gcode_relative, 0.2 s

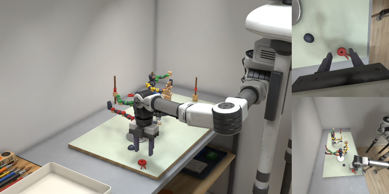R 544 337 72, -1 0 -100, -99 -17 1, 53. Base. Camera -317 1373 866, 59 -71 -38, -77 -64 1

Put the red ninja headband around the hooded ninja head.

G91 G1 X-4.5 Y10.5 Z-13.9 A-0.3 B0.0 C3.2 S53.4
